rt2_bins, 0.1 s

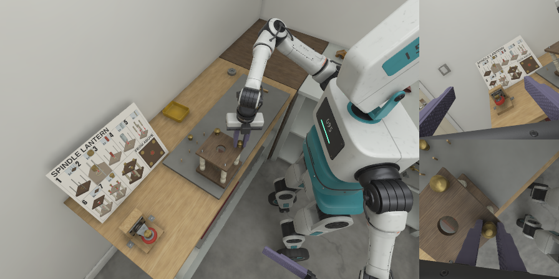R 418 -58 199, 0 0 -100, -100 -3 0, 26. L 418 418 315, 83 -55 -7, -53 -75 -40, 128. Base. Camera 553 500 1012, -1 -58 -82, -100 0 2

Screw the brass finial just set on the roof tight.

0 128 128 128 128 128 128 181 128 128 128 128 128 128 0 128 128 128
